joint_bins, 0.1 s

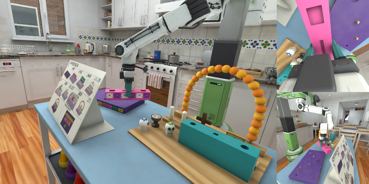R joints -15 83 119 81 -87 -60 -31, 772 -207 120, 0 1 -100, -60 -80 0, 56. Torso joints 566. Base. Camera 1300 370 375, -69 -65 -30, -70 71 6

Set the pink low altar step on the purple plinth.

139 125 125 122 129 126 145 124 129 128 128 128
